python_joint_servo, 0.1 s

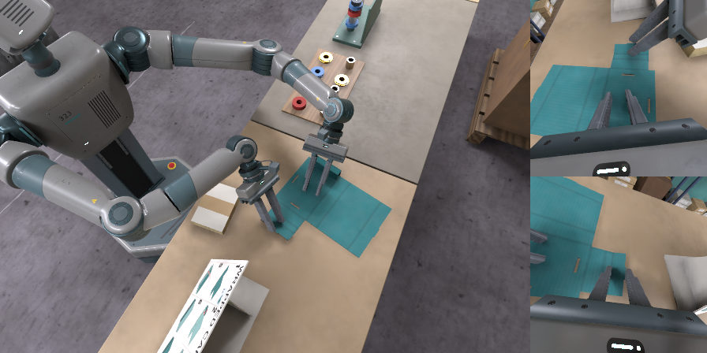R joints 84 -8 -86 72 -137 97 71, 738 127 904, 61 -21 -76, 0 -97 26, 34. L joints 73 46 -65 67 -69 74 -60, 756 290 899, 19 -66 -72, -96 -27 0, 32. Torso joints 615. Base. Camera 962 -132 1855, -33 34 -88, 77 64 -4
right.servo_j([1.472, -0.148, -1.506, 1.248, -2.390, 1.698, 1.236])
right.gripper.move(0.034)
left.servo_j([1.281, 0.811, -1.131, 1.170, -1.196, 1.286, -1.055])
left.gripper.move(0.032)
torso.move(0.615)
base.move(0.000, 0.000, 0.000)

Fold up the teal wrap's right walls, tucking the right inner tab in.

right.servo_j([1.503, -0.199, -1.529, 1.179, -2.370, 1.712, 1.192])
right.gripper.move(0.032)
left.servo_j([1.271, 0.802, -1.144, 1.162, -1.212, 1.282, -1.057])
torso.move(0.613)
